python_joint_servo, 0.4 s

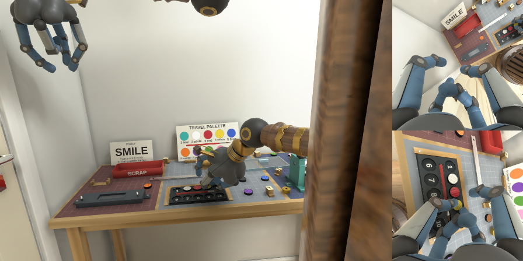R joints 12 -19 -33 104 -3 -48 78, 518 45 27, 56 32 -77, 50 -87 0, 12, tips 0 -11 178, 50 0 179, 0 20 176, 26 0 113. L joints -34 74 86 136 -58 -108 -4, 541 434 448, 39 0 -92, 0 -100 0, 30, tips 0 22 179, 50 0 179, 0 -27 179, 26 0 114. Torso joints 536. Camera -128 247 402, 94 -25 -25, -27 -96 -6
right.servo_j([0.201, -0.330, -0.579, 1.815, -0.045, -0.845, 1.355])
right.gripper.move(0.012)
right.move_thumb(0.000, -0.011, 0.178)
right.move_index(0.050, 0.000, 0.179)
right.move_middle(0.000, 0.020, 0.176)
right.move_ring(0.026, 0.000, 0.113)
left.servo_j([-0.600, 1.286, 1.494, 2.377, -1.011, -1.877, -0.064])
left.gripper.move(0.030)
left.move_thumb(0.000, 0.022, 0.179)
left.move_index(0.050, 0.000, 0.179)
left.move_middle(0.000, -0.027, 0.179)
left.move_ring(0.026, 0.000, 0.114)
torso.move(0.536)

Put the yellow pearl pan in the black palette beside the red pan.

right.gripper.move(0.020)
right.move_thumb(0.000, -0.017, 0.178)
right.move_middle(0.000, 0.023, 0.176)
right.move_ring(0.026, 0.000, 0.114)
left.gripper.move(0.029)
left.move_index(0.049, 0.000, 0.179)
